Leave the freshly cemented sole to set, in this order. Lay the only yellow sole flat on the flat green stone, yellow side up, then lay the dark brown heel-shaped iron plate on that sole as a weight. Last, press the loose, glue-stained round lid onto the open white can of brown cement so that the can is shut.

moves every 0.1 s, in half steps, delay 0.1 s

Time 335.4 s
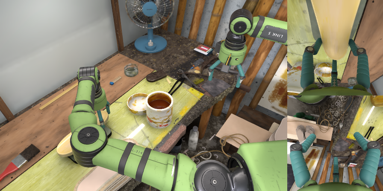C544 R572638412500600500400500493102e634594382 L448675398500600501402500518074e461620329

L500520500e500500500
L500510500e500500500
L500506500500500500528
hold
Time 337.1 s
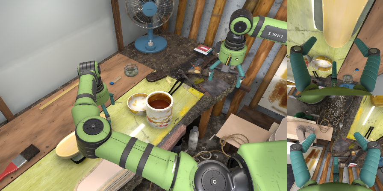C544 R572638412500600500400500493102e634594382 L453672404508600501400508503102e463618335

L544496556499456477500
L545496557499458477500e528498552
L545496557499458477500e529496548
L545496557499458477500
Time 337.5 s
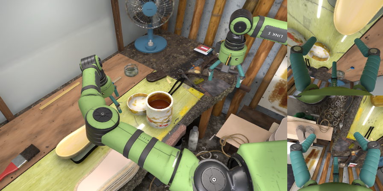C544 R572638412500600500400500493102e634594382 L461671414521598503405522477102e468617345

L542494557499456477500
L542494557497458476500
L544494559497458476500
L545496557499458477500
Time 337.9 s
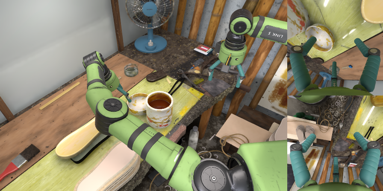C544 R572638412500600500400500493102e634594382 L468671424533594509418534454102e473618353

L545496557499456477500
L542494557499456477500
L544494559499458477500
L542494560499458477500
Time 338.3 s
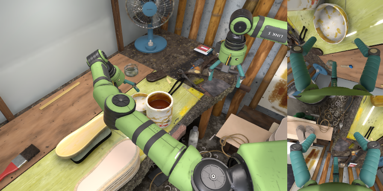C544 R572638412500600500400500493102e634594382 L476670433542589518438543435102e478620359

L544496559499458477500
L542496557499456477500
L542494557499458477500
L542494557499458477500
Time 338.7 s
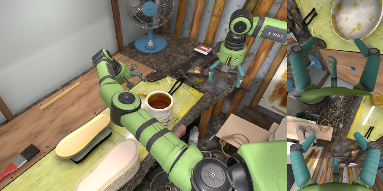C544 R572638412500600500400500493102e634594382 L483669444548583529463549421102e482622362

L542494560500458476500
L541494559499456477500
L541494559499456477500e507498507
L541494559499458477500e510502507
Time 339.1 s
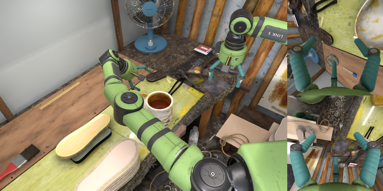C544 R572638412500600500400500493102e634594382 L491668454550576541491551415102e483624364

L541494559499458477500e512506508
L541496559499458477500
L541494559499456477500
L541494559500456476500
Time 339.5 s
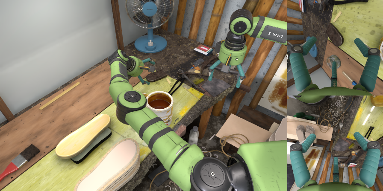C544 R572638412500600500400500493102e634594382 L498667464548570552520549415102e486625366

L539494558499458477500
L537496555499460477500
L535496551499462480500
L526496540501470484500
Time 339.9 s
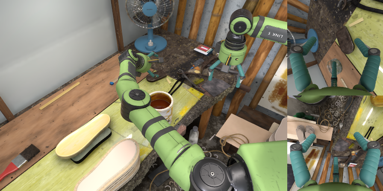C544 R572638412500600500400500493102e634594382 L505666474543564563547544423102e489625369

L520496529501478490500
L511498515500488494500
hold
hold
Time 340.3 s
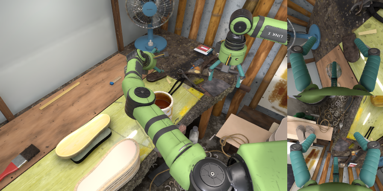C544 R572638412500600500400500493102e634594382 L509666480538562569561540432102e492625371

hold
L499512501
L500526503
L500548503500498500500
